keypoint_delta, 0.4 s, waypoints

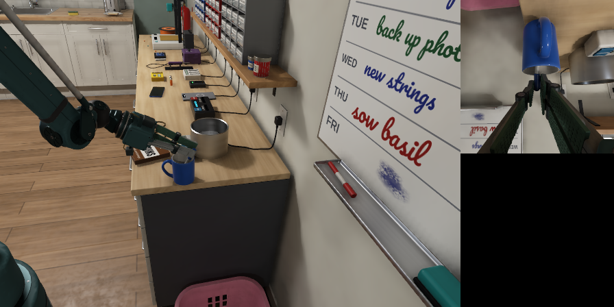R -115 545 864, 86 47 17, -16 -5 99, 15. Camera 676, 3 54 84, 100 -5 0

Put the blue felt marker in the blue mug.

R500500500502501489498500511
